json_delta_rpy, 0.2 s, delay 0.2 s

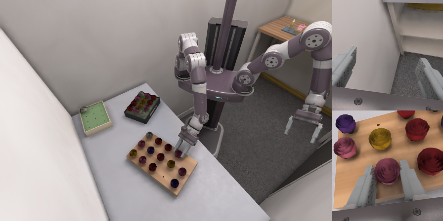R 552 -38 74, 78 -25 -58, -30 -95 0, 39. L 304 484 175, 75 -8 -65, -40 -85 -35, 94. Base. Camera 929 93 904, -57 -29 -77, -39 92 -5

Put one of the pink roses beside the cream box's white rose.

{"right": {"position": {"x": -0.6, "y": -3.3, "z": 28.7}, "grip": 0.38}}
